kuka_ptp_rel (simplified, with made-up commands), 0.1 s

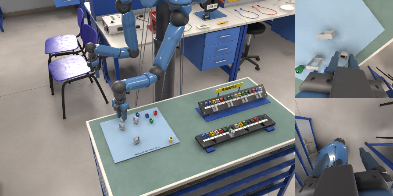R joints 44 -13 124 0 -111 -19, 271 -400 -7, 0 0 -100, -42 -91 0, 94. L joints -10 30 78 0 -108 5, 598 128 42, 0 0 -100, -7 -100 0, 32. Torso joints 697. Base. Camera 1506 953 1148, -64 -45 -62, -56 83 -3

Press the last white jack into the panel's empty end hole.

L: PTP_REL {A1 0.01, A2 0.02, A3 -0.36, A4 0.01, A5 0.19, A6 0.00}
L: GRIP(0.0)
